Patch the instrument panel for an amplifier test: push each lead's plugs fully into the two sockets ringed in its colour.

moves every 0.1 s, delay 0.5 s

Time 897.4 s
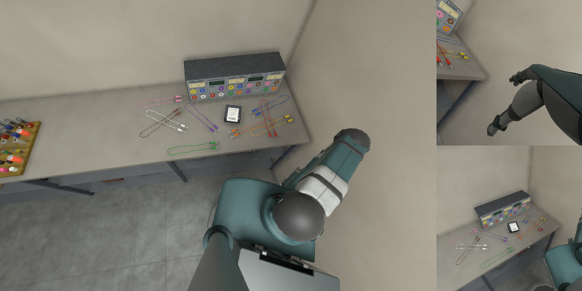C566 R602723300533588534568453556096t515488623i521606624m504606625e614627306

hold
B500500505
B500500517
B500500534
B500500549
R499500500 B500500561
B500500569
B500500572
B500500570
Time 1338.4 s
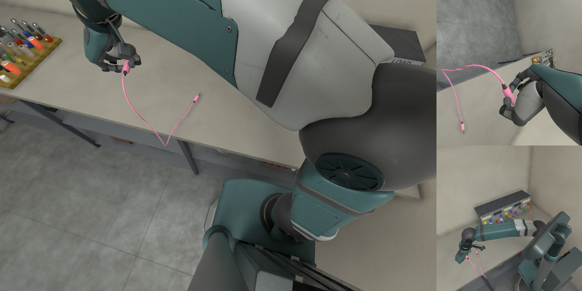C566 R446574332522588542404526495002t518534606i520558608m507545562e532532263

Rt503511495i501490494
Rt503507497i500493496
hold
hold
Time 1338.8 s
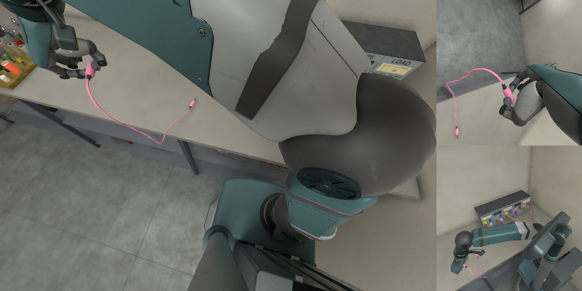C566 R437564318520589542406529482002t518534606i520558608m507545562e528533263

R500500499500500500500
hold
hold
hold
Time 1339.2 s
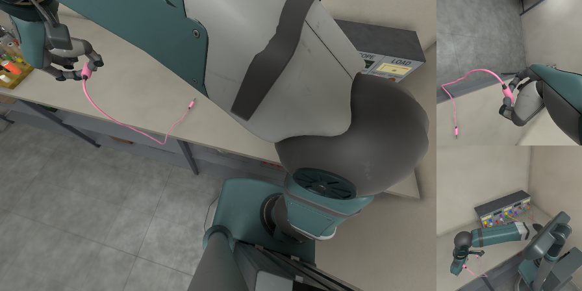C566 R437564317519589542406529482003t519534606i520558608m507545562e527533263

hold
hold
hold
hold
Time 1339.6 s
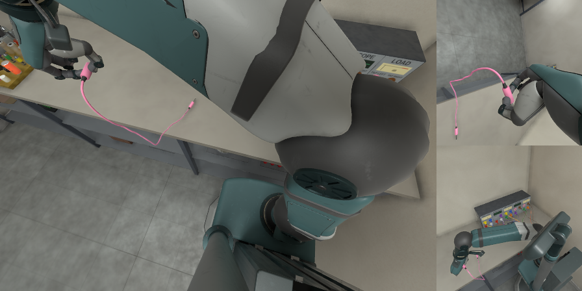C566 R436564317519589542406529482003t520533606i519558608m507545562e527533263

R519506512501501499500
R537512523502502498500
R546514528502503497500
R545514528502503497500t501509496i501491496
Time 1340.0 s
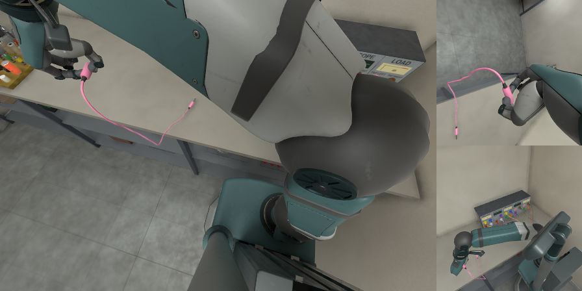C566 R437564317519589542406529482003t520533606i519558608m507545562e527533263

R543515528502503496500t501511494i501490494m500500501
R545514529502504496500t501513493i502488493
R546514530502504496500t501515492i502487492
R546514530502504496500t501516492i501485491
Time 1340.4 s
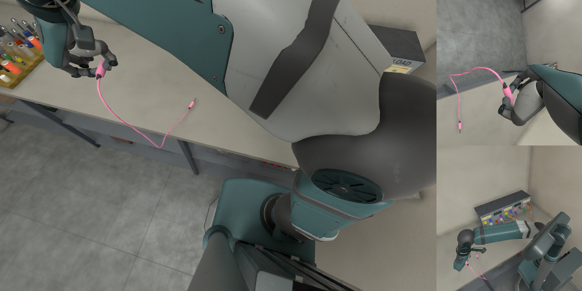C566 R444566322521588543406531483003t520533606i519558608m507545562e532531261

R546514530502504496500i498485490
R546514530501505496500t503516492
R546514530501505496500
R546515529501505496500i503485491
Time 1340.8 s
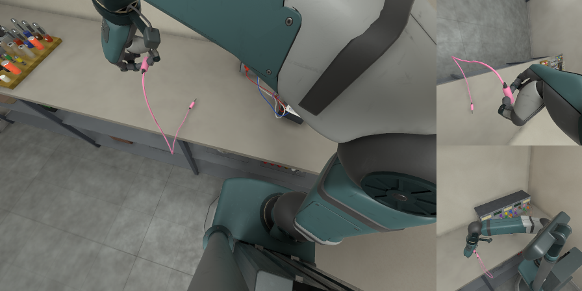C566 R462572333528585544407536489003t520534606i520558607m507545563e540529259

R548515528501505496500
R549514526501505496500
R550514524501505496500
R551513521501505496500
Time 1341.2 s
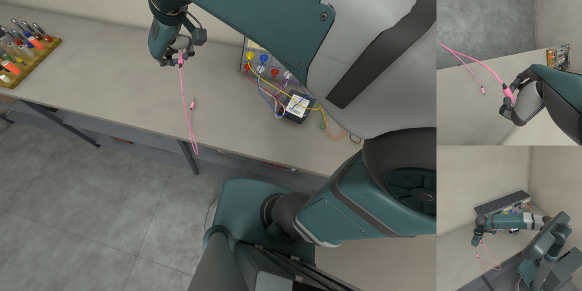C566 R481578345535583544409541496002t518534606i518558607m507545563e545529258

R553513517500505496500
R554513514500505496500
R554513512500505496500
R555513510499505496500
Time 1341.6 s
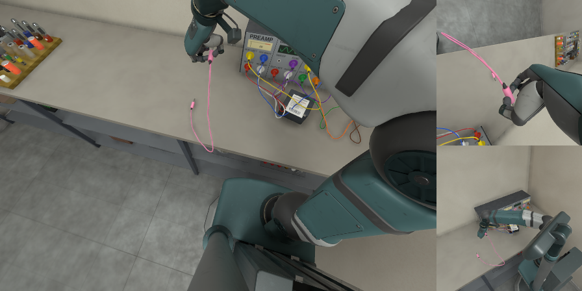C566 R503585357543580542411546503002t519534606i519558607m507545563e547529259

R555513510499505496500
R555513511499505497500
R555513511499505497500
R555512510499505497500
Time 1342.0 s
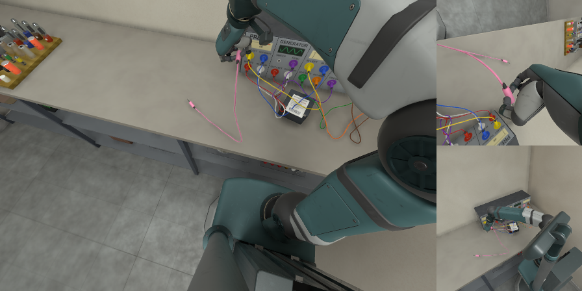C566 R521590363549578540414550509002t519534606i519558607m507545563e548529259

R555512510499505497500
R556513510499504497500
R555513509499504497500
R555513508499504497500
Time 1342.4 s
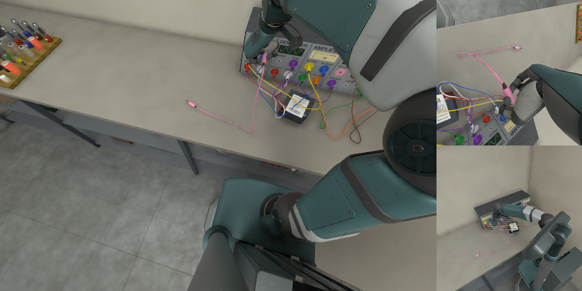C566 R543596367556575535417555514002t519534606i519558607m507545563e550529261

R555514506499504497500
R555514504498504497500
R555515501498503497500
R555516499498503497500
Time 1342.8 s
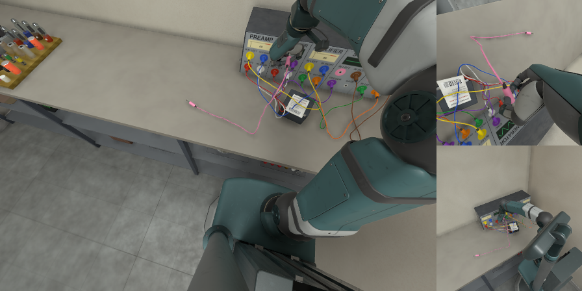C566 R566601371561573529421558519002t519534606i519558607m507545563e553530266

R555517496498503498500
R554517495498503498500
R554517495498503498500
R553518496498502498500
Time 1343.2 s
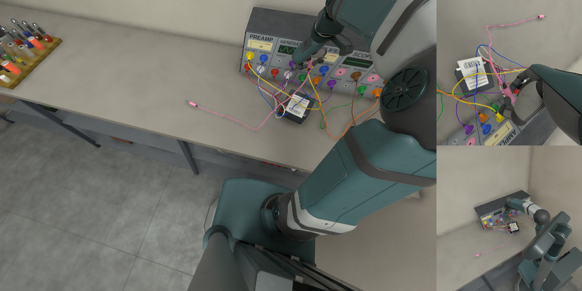C566 R588607373566572524425562522002t519534606i519558607m507545563e557532273

R551521501498501498500
R547525507498499498500
R539531517498497498500
R530534526499496499500
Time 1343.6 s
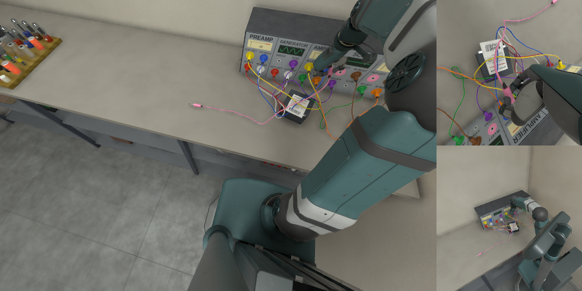C566 R613615371569570518428565523002t519534606i519558607m507545563e566535281

R520534532499496499500
R513532533500497499500
R508526529
R505519522
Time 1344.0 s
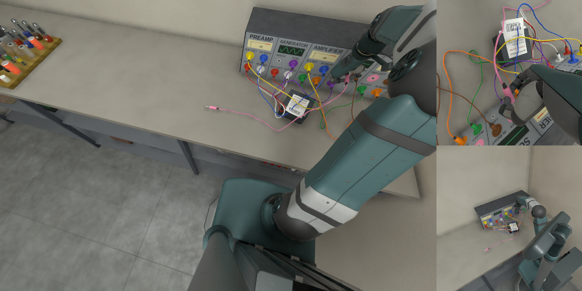C566 R631623372571569515430568522002t519534606i519558607m507545563e573540288

R502511513501499500500t502514493i502486492m500500499
Rt502513494i502488493
Rt502508496i501491495
Rt501507497i500493496
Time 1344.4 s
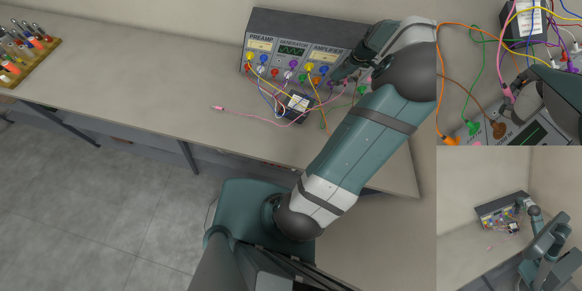C566 R641639386571569517429569517002t519534606i519558607m507545563e583556303

hold
hold
R499500500500500500500
hold
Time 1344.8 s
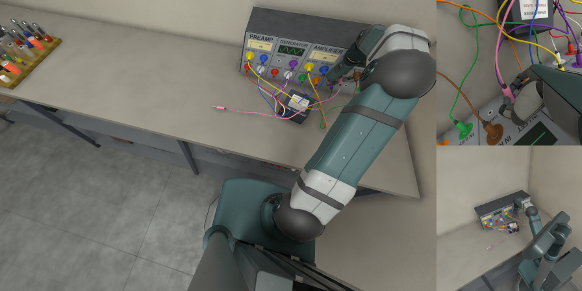C566 R642643390571568518429569517003t519534606i520558607m507545562e584559306

R500500500500499500500
R501499501500497499500
R501499502501494497500
R500499503502493497500
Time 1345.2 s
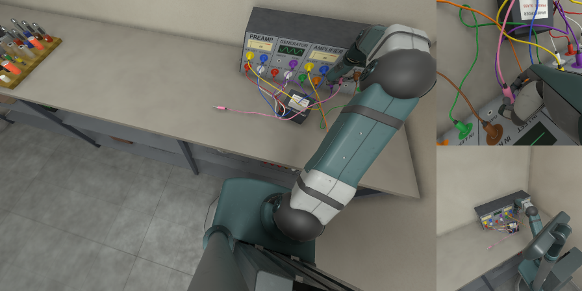C566 R642643390571568519429569517003t519533606i519558607m507545562e584559306

R500499503501493497500
R501499505501496498500
R502500506
R502500506
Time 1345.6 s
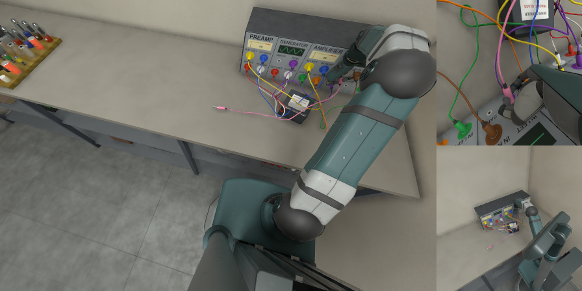C566 R642642391571568520429569515003t519533607i519558607m507545562e584559306

R501500505
R501500504
Ri501492496
Ri501493497
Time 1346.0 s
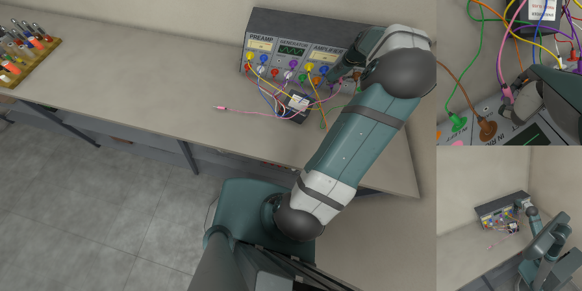C566 R642642393572564527431572511003t519533607i519558607m507545562e583558306

hold
Rt501509496i502492496
R501499502498501502500
R502500505495502504500t501510495i502491495
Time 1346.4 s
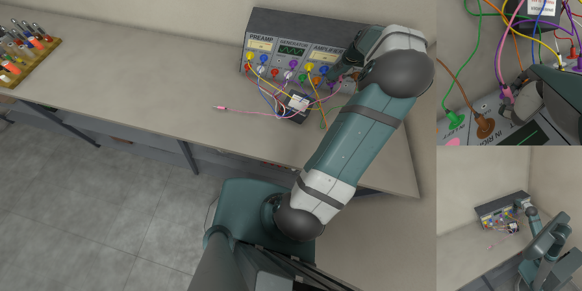C566 R643642395572564528431572511003t519533606i519558607m507545562e584559307

R502501507496503503500
R502501507498502502500
R501500506t501510495i501490495
R502500506t501512494i501488494m500500501
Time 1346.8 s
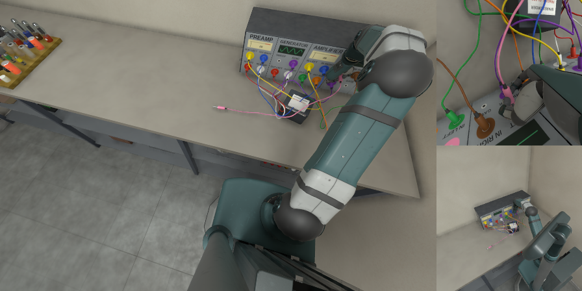C566 R643642395572564527431572511003t519533606i519558608m507545562e584560307

Rt501514492i502486492
R501500502t501516491i503485491
R501500502500500500500t502518490i504483490
Rt502520489i504482488
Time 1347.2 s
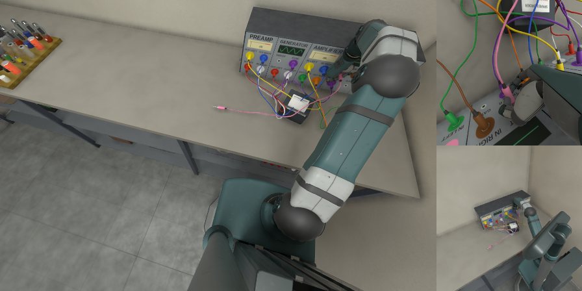C566 R643642397570568522429570509003t519534606i520558607m507545562e586565311

hold
Rt501516491i503485491
R500499500t500506497i501493497
R500500499t500499500i500501500
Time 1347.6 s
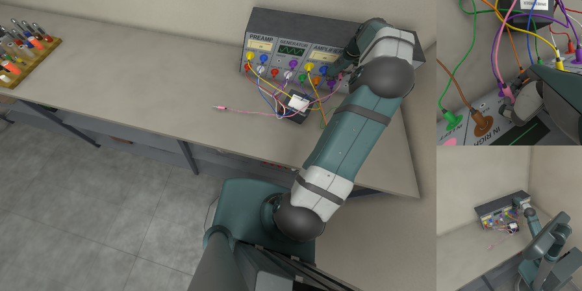C566 R644642398569569522429569509003t519534606i518558607m507545563e586567312

R500500499t500496501i499503500
R500500499
R499500496t500498500
R497500492t500500499
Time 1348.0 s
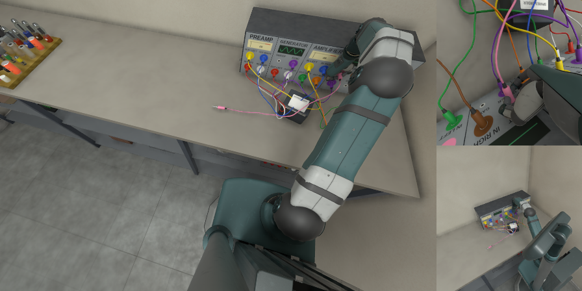C566 R644642398569569522429569509002t519535606i519558607m507545563e586567312

R496499489500499500500i500501500m500499504
R496499489t499501500m500499507
R496500489i500501500
R496500489m500500506
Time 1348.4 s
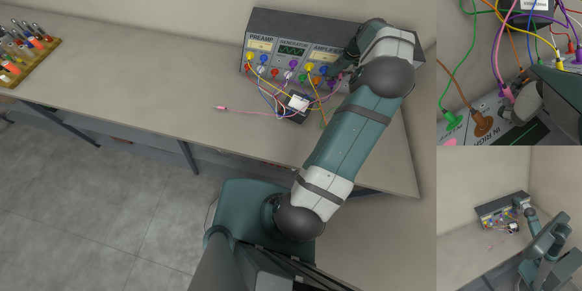C566 R644642398569569522429569509007t519531607i518561607m507545563e586566311

R498500492500500500500
Rm500500503
hold
Rm499500502
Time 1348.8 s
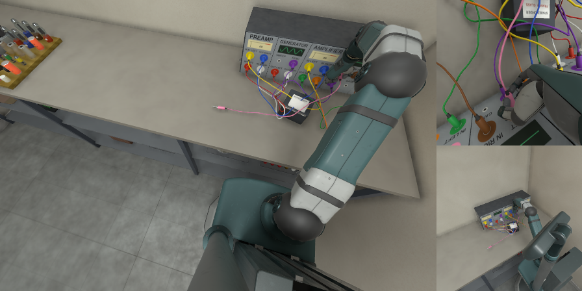C566 R642642393570568522429570509007t519531606i518562607m507544568e585562309

Rt499505500i500496500
hold
Ri501495500
Rt500502500i500495500
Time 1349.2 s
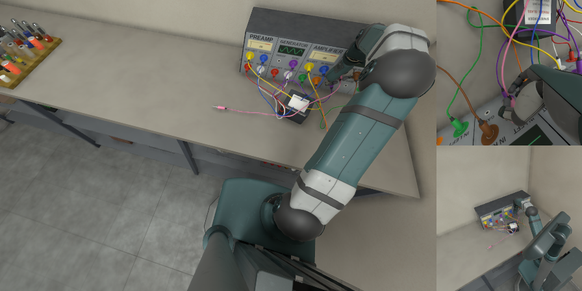C566 R641642391570568522429570509007t518532606i518562607m507544573e584559306

Ri500495500
Rt500496500i500495500
Rt500497500i500499500
Rt501503498i501496498m500500499
Rt501509496i501493495m500500497
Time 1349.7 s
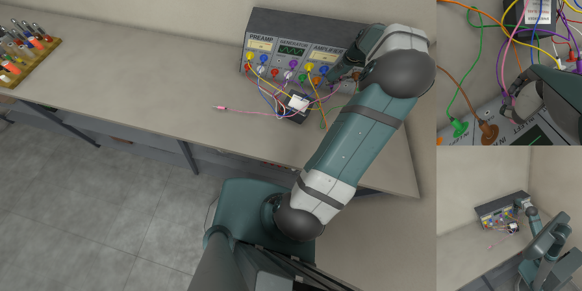C566 R641642391570568522429570509000t517536606i519558608m506544574e584559306

Rt502513493i503489492
R500500501t501512494i502489493m500500497
R500500503m500500497
R501500506m500500497
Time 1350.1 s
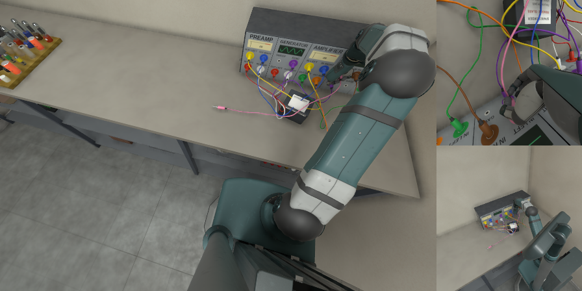C566 R641642391570568522429570509000t517534606i519555608m506544574e584559306

R502500509m500500497
R503500510t500511494i501489494m500500497
R503500511
R503500511m501500497
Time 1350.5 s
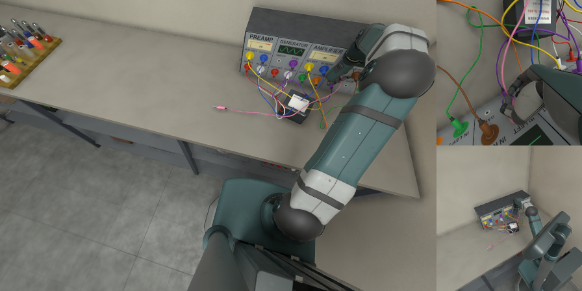C566 R642642391570568522429570509000t518537605i519553607m506544571e584559307

R504500511501499499500
R503499511
R503499511t499511495m500501498
hold
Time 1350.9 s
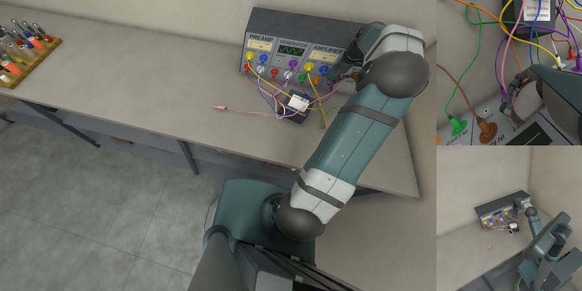C566 R642642393570568522429570509000t519538605i520553607m506544567e585561309

hold
R502499507
R501499504t498507497i501494496m500500502
R500499502t498498502i500504499m500499507
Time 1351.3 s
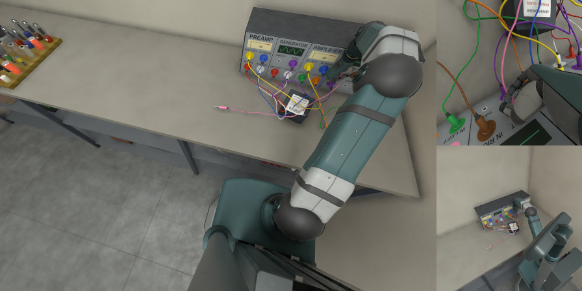C566 R643642396569568523429570508000t520538604i519553607m507544564e585564311

R499499501500501500500t497491502i498511501m500500507
R498499500t497490502i498512501m500499505
R498499498t497489501i499510501
R494494496500499500500t497492501i500504500m499499505
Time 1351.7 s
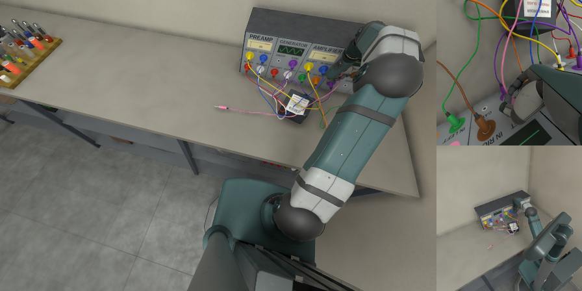C566 R643642395570568523429570508000t520538605i519553607m507545563e585563310

R491490493t499497500i500501500
R492492494t500501500
hold
Rt500502500
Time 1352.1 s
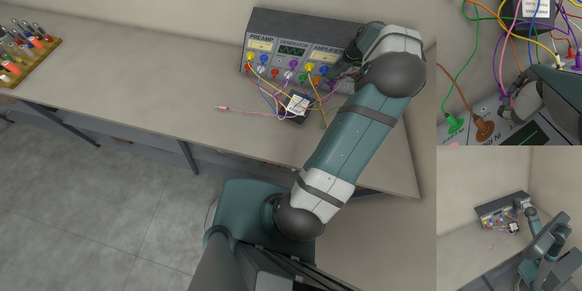C566 R642642394570568523429570509009t519531606i518564608m507544570e585562309

R499500501
R499498500
R497492499t500502499i500497499m500501499
R495485497500499500500t500499500i500499500m500501500
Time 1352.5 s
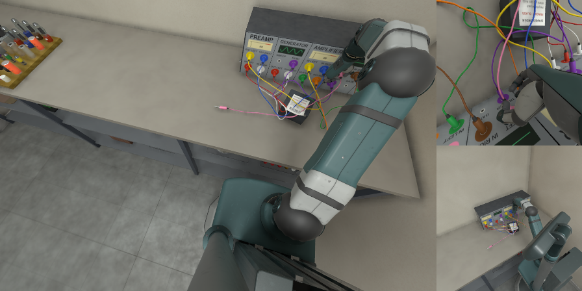C566 R639639392570568524429570508014t517526607i517567608m506543574e583558306

R495477497t500502499i500497499m500500499
R496472498500501500500t500500501i500501500m500500501
R490472499502506502500
R480475498504512503500i500501500
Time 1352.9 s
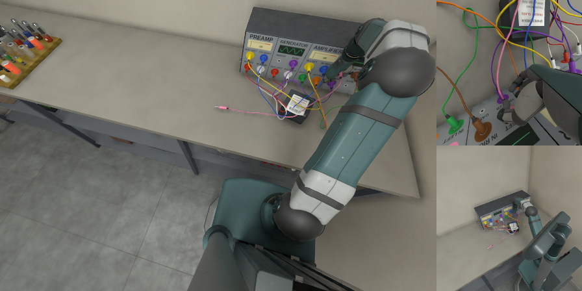C566 R639639392570568524429570508012t517528607i517567608m506543574e583558306

R469485496505516504500
R463496495506517505500t500500499
R460505496507517505500
R460508496507517506500
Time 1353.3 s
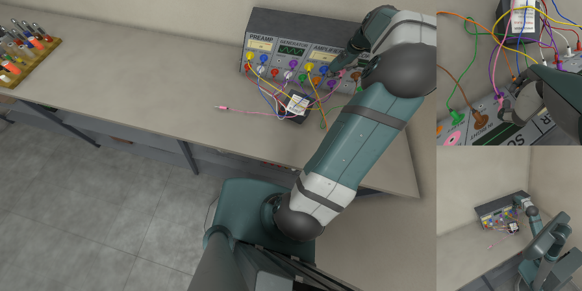C566 R636628391570568522429569511011t517529607i518566608m506543574e579553303

R460510495507518507500
R460510495507517507500
R460510496507516507500
R460510496506516508500
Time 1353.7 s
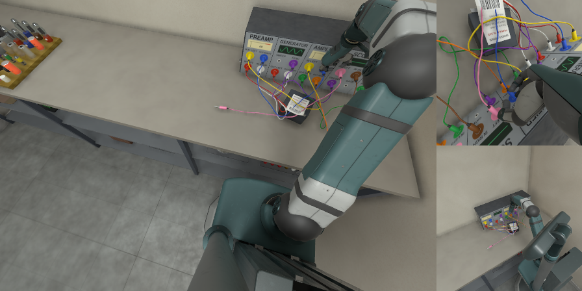C566 R624624389569571513429564531012t517528607i518566608m506543574e574548299

R460510496506517509500
R460510495506516509500
R461509495507516509500
R461509495507516510500
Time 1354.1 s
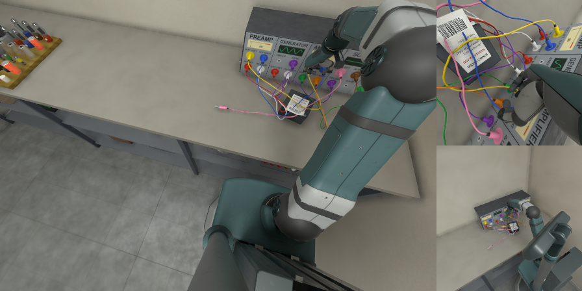C566 R607629387565576504435553554011t517528606i518566608m506543574e568543294

R460510495506516510500
R460510495505515511500
R461510495505515511500
R461510495506515511500
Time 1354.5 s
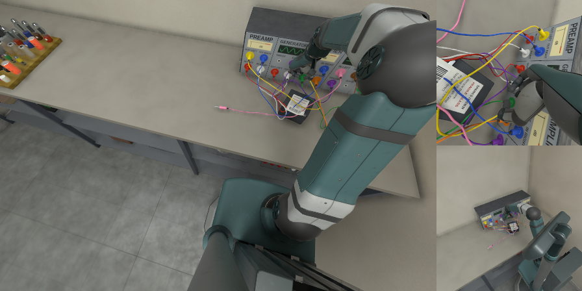C566 R591633384555584497444539573012t517528606i518566608m506543574e562539290

R461509494506514512500
R461510494505514512500
R461510494504514513500
R462510494504514513500
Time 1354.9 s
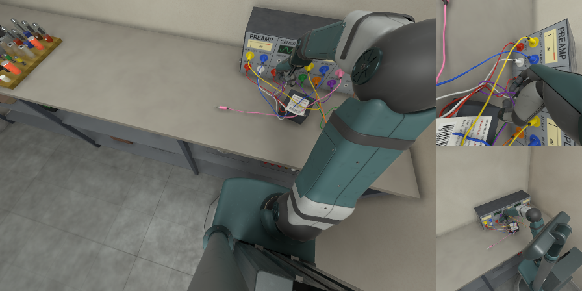C566 R572638382538592493460523589012t517528606i518566608m506543574e557537286

R461510494504514514500
R461510494504513514500
R462511494504513514500
R462511493503513515500
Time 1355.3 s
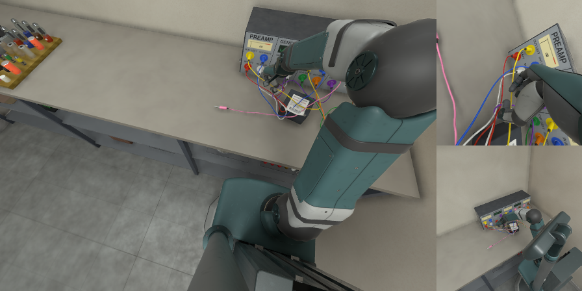C566 R556643379520598494476510597012t517528606i518566608m506543574e553536284

R462511493502512515500
R462510494502512516500
R462510494502512516500
R464510494502510515500
